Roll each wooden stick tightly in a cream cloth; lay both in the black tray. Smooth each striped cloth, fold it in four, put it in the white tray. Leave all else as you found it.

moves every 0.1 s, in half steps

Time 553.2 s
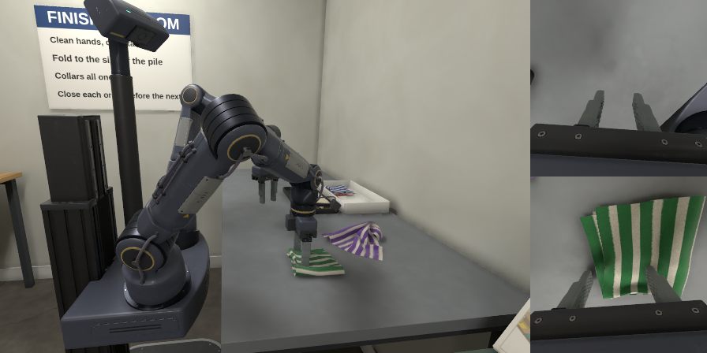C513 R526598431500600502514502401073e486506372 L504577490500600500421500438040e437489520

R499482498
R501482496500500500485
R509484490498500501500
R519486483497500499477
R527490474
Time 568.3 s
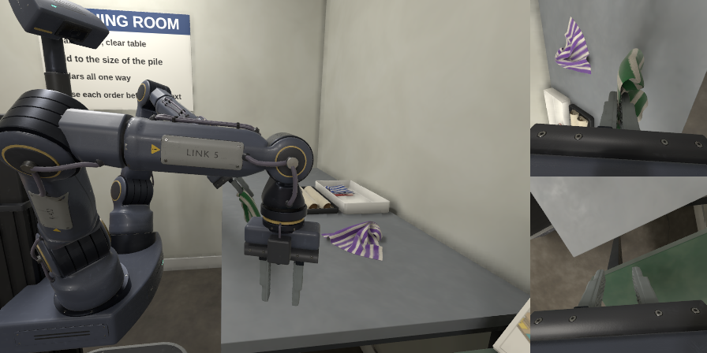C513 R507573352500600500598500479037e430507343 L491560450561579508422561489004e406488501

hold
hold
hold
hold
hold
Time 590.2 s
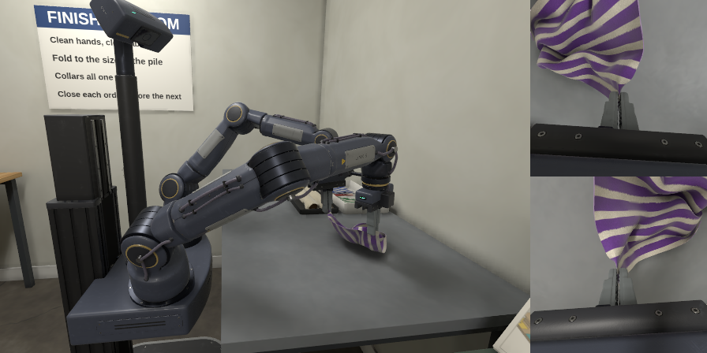C513 R573578427507600506576491564002e506525378 L552577469509600502403509478002e478505504

R462452471501530497500 L482452496501504496500
R461450473501528497500 L481450494501504496500
R457446474503526497500 L477448493501504496500
R455446473503524497500 L474446492502506495500
R451444474501522497500 L471444491502506495500
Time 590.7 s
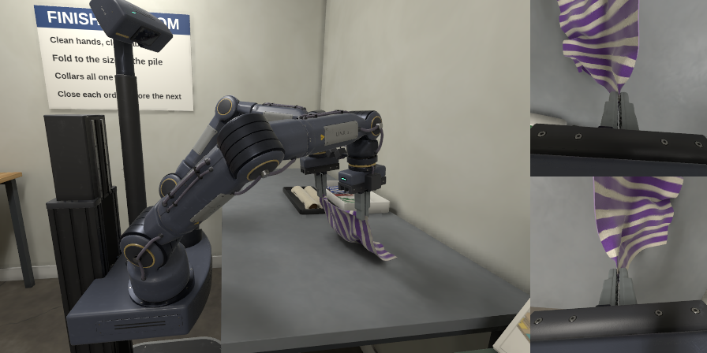C513 R563564420512599506590487543002e493513369 L547564467514599503403514482002e471499504

R450442477501522496500 L471444491501506496500
R451444479501520496500 L471446491501504496500
R456448481501516497500 L471448491501504496500
R458448483501514497500 L471448491
R458448487501512497500e459478493 L470450493501500497500
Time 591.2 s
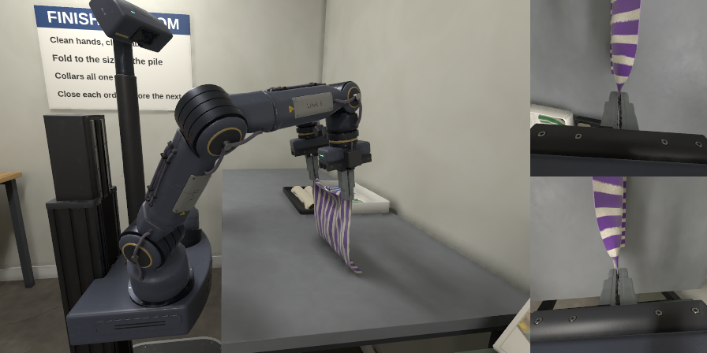C513 R549548413517598505595483525002e478503366 L538548464518598503403518486002e463495505

R458448489501510497500 L470448493501500497500
R460446488499510498500 L470446493
R461446490499510498500 L470448493499500498500
R463450491501508497500 L470450493499500496500
R465454491501508497500 L473454494
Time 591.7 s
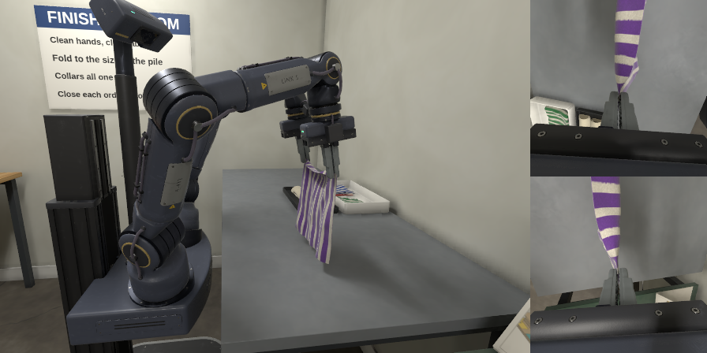C513 R540535411519598504597480517002e466497366 L532535462520598503403520486002e457492505

R472462493 L477464495
R480472496500504500500 L484474497502500499500
R489486499 L491484499
hold
R498498501 L498500501
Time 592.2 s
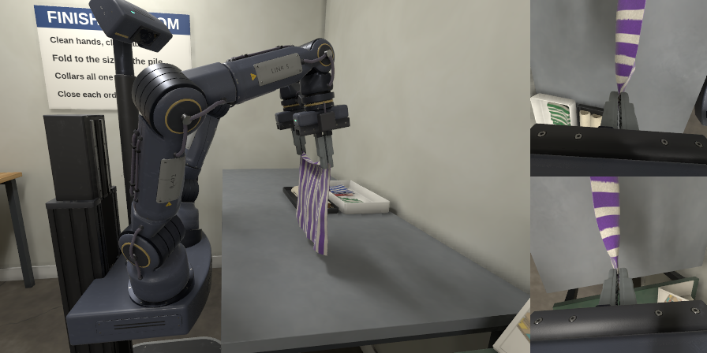C513 R536529409520598503597480514002e462495366 L528529461520598504403521487002e456491505

hold
L498498501499500498500
hold
hold
L496500501
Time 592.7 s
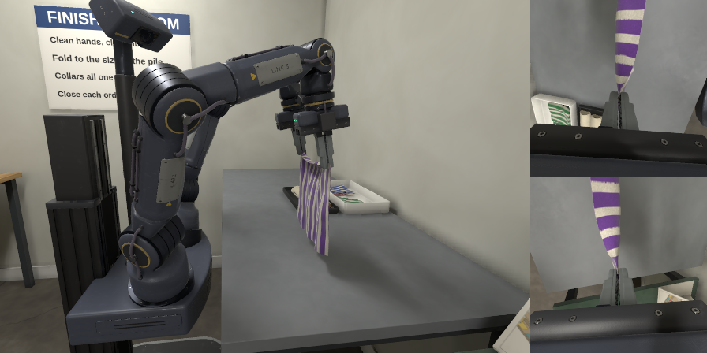C513 R536529409520598503597480514002e462495366 L528529461521598503403521486002e455491505

hold
hold
hold
hold
hold
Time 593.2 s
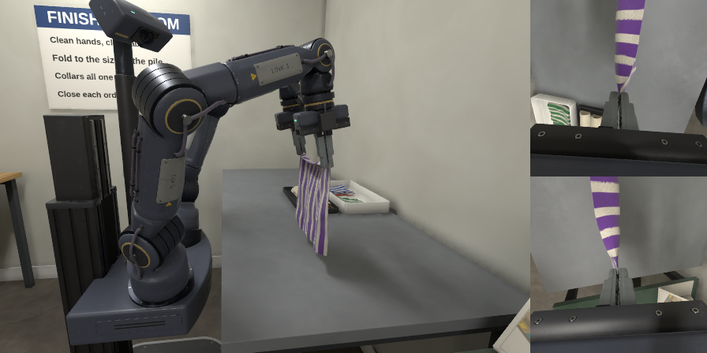C513 R536529409520598503597480514002e462495366 L528529461521598503403521486002e455491505

hold
hold
hold
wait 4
R501498502499500498500 L501498502
R515500501501500496500 L516500503499500498500
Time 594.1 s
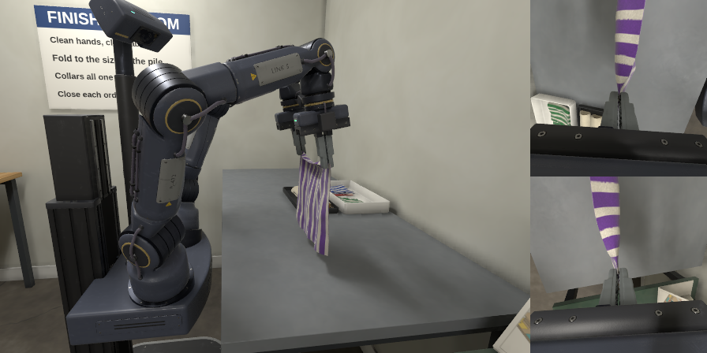C513 R536529409520598503597479514002e462495366 L528529461521598503403521486002e455491505

R532500502500500494500 L534500505500500494500
R549500500501500491500 L551502506501500491500
R558502502501502489500 L557500506501500489500
R559502501502502489500 L559502505502500489500
R558502503502500487500 L559502505502500487500
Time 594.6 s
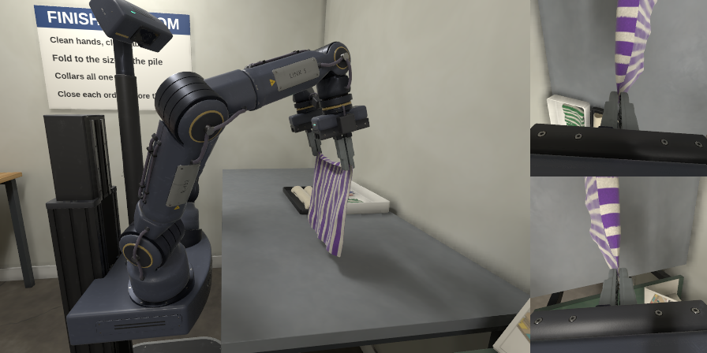C513 R550530410528596504595472513002e471499367 L542530462528596504405528487002e462494501

R562504502501500485500e537520502 L561504505501500485500
R565508503501500485500 L563508506501500485500
R565512503503500484500 L565512503503500484500
R563514504502500482500 L562514502502500482500
R547518503501500485500 L547518503501500485500
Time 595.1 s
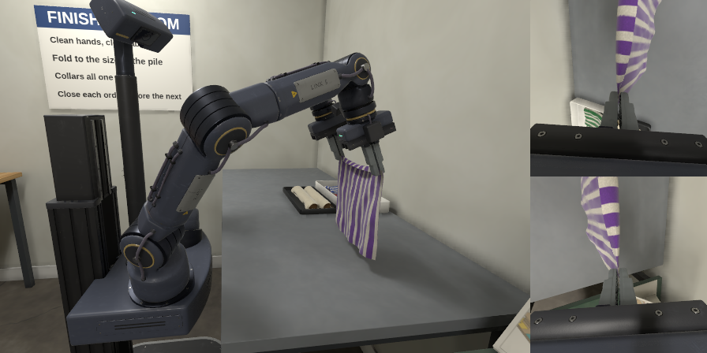C513 R568533410540591506590459513002e480503368 L560533463541591506410541487002e470498497

R533522504501500489500 L535522503501500489500
R515528501 L515528501
R500536500 L501536502
R492542501501500502500 L494542502501500502500
R487544500499500504500 L489546499
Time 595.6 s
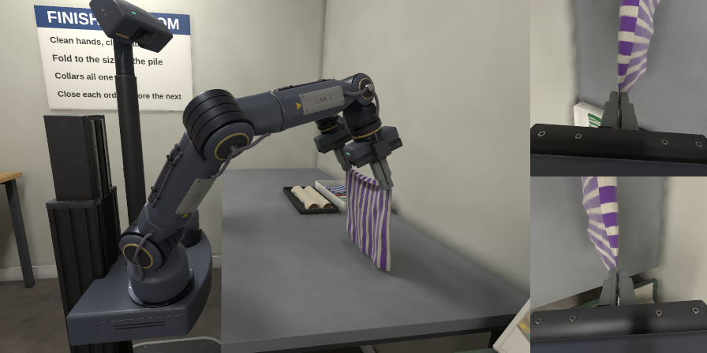C513 R572542410544590506589456513002e481505366 L564542463544589507411545487002e471499498

R478548499499500504500 L478550497499500504500
R467548496500500506500e485500480 L465548497498500507500
R454546495499500509500e480498479 L454546495499500509500
R447548493499500509500 L447548495497500510500
R447546493499500509500 L445546493497500510500
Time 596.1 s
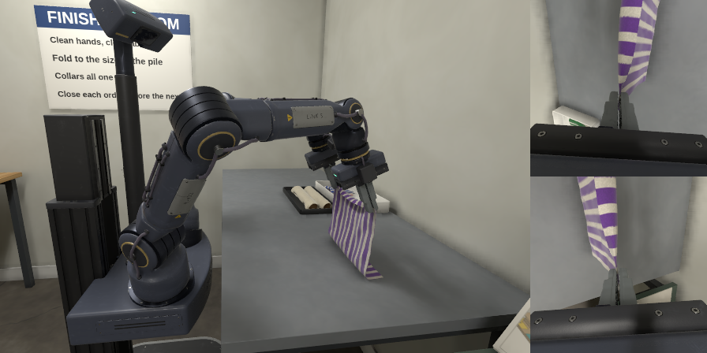C513 R563556409538592505591461513002e475504362 L555556461539592506409539487002e467497502

R445548493498500511500 L445548493498500511500
R445546493498500511500 L445548493499500511500
R441548493498500513500 L441550495498500511500
R439546493498500513500 L439546493498502511500
R438546492498500511500 L441546493498500513500
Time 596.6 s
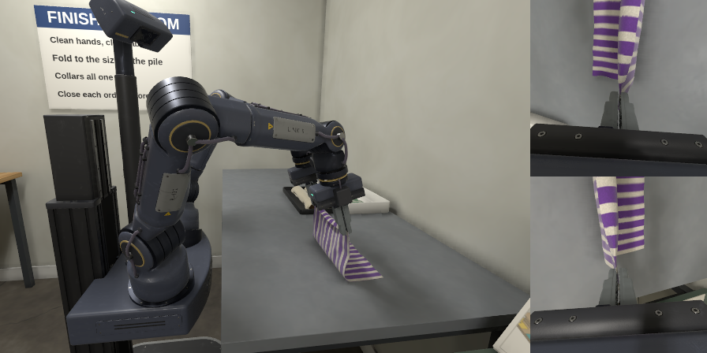C513 R549568407529596504595471514002e468501360 L541568460530595504406530486002e463494505

R440544491499500511500 L441544493498500513500
R438544492499500511500 L438544492498500511500
R439542493498500511500 L438544492499500511500
R439540493498500511500e480496498 L438542492499500511500
R438538492499500511500e476494498 L438538492499500511500
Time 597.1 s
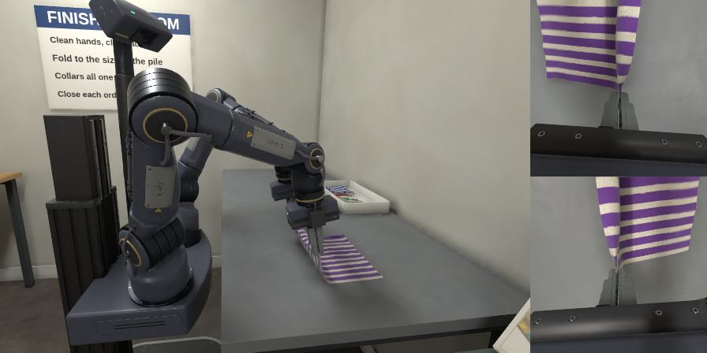C513 R531582404518598502597482514002e460498360 L523582457518598503403519486002e461493505

R438534492499500509500 L438534492497500510500
R436532492499500509500 L436532492497500510500
R435530490499500509500 L436530492499500509500
R440524491498500507500 L441526493500500506500
R442520492498500507500 L443522494500500506500
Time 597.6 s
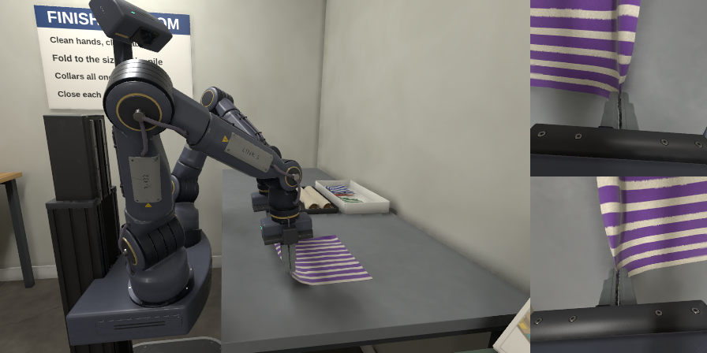C513 R514591402511599501598489514002e451494363 L507591454511599502402511486002e458492505

R449514494 L449514494498500505500
R454510495499500504500 L454510495498500505500
R456506496499500504500 L456508496
R458506493 L458508495
R460506495501500502500 L460506495501500502500
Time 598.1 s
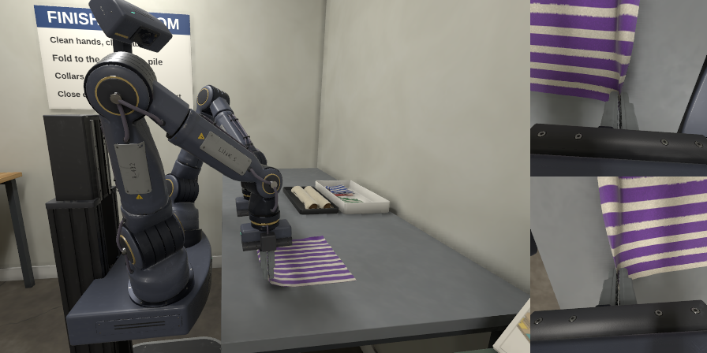C513 R502594400507600501599493514002e441489371 L494594453508600501401508486002e454491506

R465504497499500503500 L465504497499500504500
R472504497499500503500 L472504497
R478502497 L478502497
R487500498501500502500 L487500498
hold
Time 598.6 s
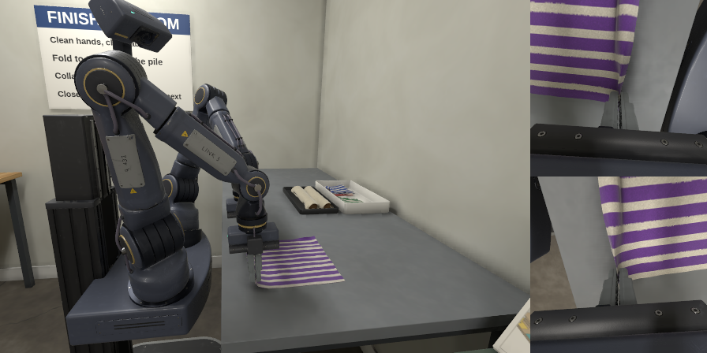C513 R496595399505600501599495514002e435488377 L488595452506600501401506486002e453490506

hold
hold
R503492501499500503500 L503494501501500502500
R507486502 L505486502499500504500
R511480501499500504500 L510482503498500507500
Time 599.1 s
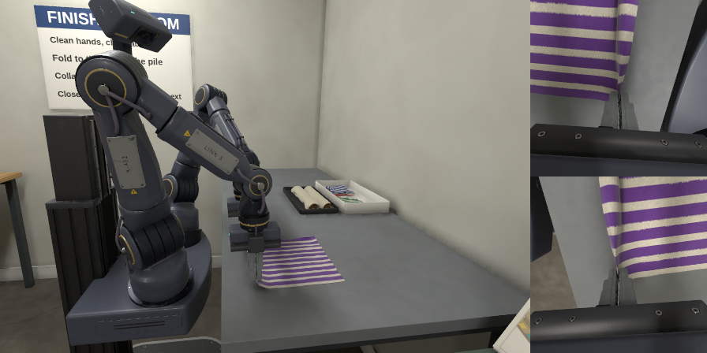C513 R496594399504600500599496514002e436488376 L489594452504600501401504486002e453490506

R513476502498500507500 L514476504498500507500
R520474504499500509500 L519474506499500509500
R525470506499500509500 L525470506499500509500
R534468507498500511500 L536468507499500511500
R543468509498500511500 L543468509499500511500
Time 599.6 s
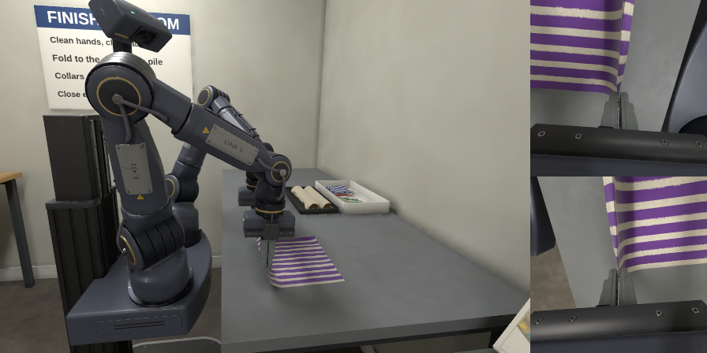C513 R503586400495600499599505514002e445491368 L495587453496600499401495486002e456491508

R547474507498500513500e581540445 L547474509498500511500
R547478509498500513500e587546451 L547478509498500513500
R550484510498500513500 L547484509498500513500
R552486510496500514500 L552486510498500513500
R552492510496500514500 L552492510498500513500
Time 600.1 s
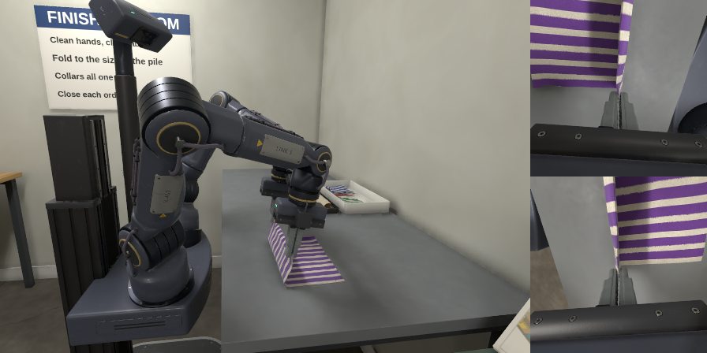C513 R516581402484599498598516514002e468503357 L508581455484599498402484486002e466496507

R550498510498500513500 L550498510498500513500
R550506510498500513500 L552506510498500513500
R550512510498500513500 L550512510498500513500
R547516509498500511500 L546516510498500513500
R541518507497500510500 L541518509499500509500
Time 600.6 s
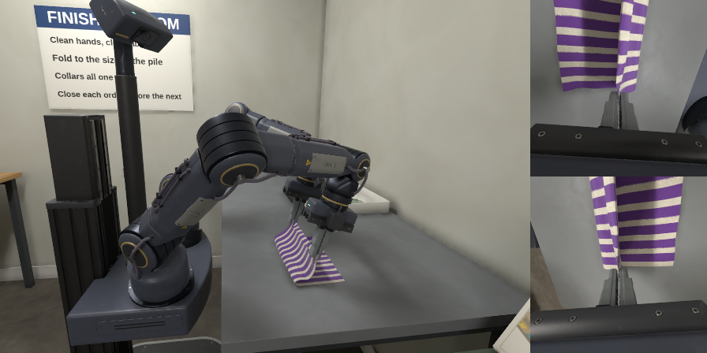C513 R532583405470595496594531513002e488514360 L524583458470595496406470486002e479506504

R534520507 L536520507498500507500
R530520507499500503500 L530520507
R525522506499500503500 L525522506499500503500
R523524505501500502500 L523524505501500502500
R521524506501500502500 L523526505501500502500
